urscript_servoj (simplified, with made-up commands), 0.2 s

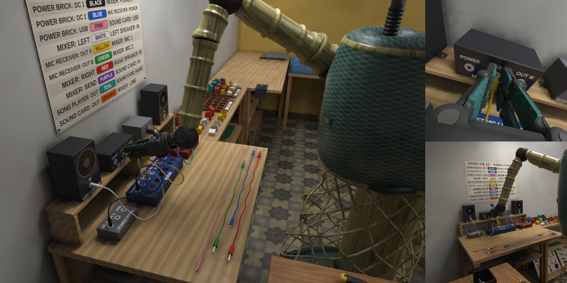R joints 123 -1 18 107 -137 -63 -24, 870 -143 185, 84 -37 -38, -40 -92 1, 13. Torso joints 667. Base. Camera 741 909 762, -14 -87 -46, -99 15 2
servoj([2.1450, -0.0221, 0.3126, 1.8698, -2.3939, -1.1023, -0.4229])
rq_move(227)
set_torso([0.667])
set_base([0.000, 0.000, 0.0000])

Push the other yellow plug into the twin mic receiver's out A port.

servoj([2.1363, -0.0206, 0.3032, 1.8489, -2.4080, -1.0994, -0.4207])
rq_move(255)
set_base([0.000, 0.000, -0.0003])
